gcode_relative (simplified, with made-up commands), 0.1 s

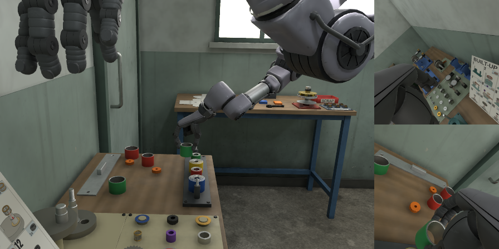R 230 -444 102, 2 -3 -100, 62 -78 3, 37, tips 15 23 124, 23 74 125, 5 74 125, -12 43 56, -28 39 52. L 679 185 465, 0 0 -100, -65 -76 0, 96, tips 15 12 123, 26 -105 124, 5 -106 125, -16 -106 122, -40 -102 103. Base. Camera 731 492 484, -45 -85 -27, -88 47 2

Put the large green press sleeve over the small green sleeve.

T1 G91 G1 X-13.1 Y-6.5 Z-0.3 A0.0 B0.0 C-1.5 S22.1
